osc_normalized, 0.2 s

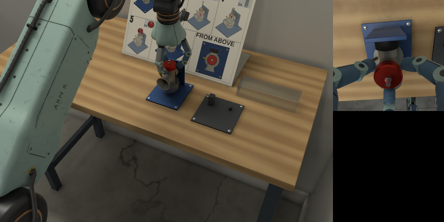R 578 203 936, 0 1 -100, -35 -94 -1, 42, tips 0 -29 146, 26 12 147, -25 16 146. Base. Camera -19 -341 1556, 51 48 -71, 66 -75 -3

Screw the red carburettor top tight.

[0.000, 0.000, 0.037, 0.000, 0.000, 0.000, 0.24, 0.000, -0.015, -0.001, 0.000, 0.000, 0.000, 0.000, 0.000, 0.000, 0.000, 0.000, 0.000]
